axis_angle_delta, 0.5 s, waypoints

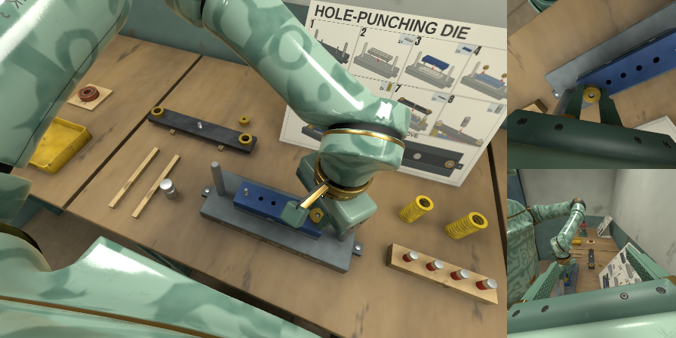R 453 -260 1231, 2 100 -9, 95 1 30, 110. L 336 -15 934, 0 0 -100, 66 76 0, 25. Base. Camera 143 26 1331, 51 21 -84, 38 -92 0

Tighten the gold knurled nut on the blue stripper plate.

right position: 0.0 0.1 0.0
left position: 0.1 0.1 0.1; rotation: 0.01 0.03 -1.00 1.3; gripper: 3.8
base: 0.0 0.0 0.0
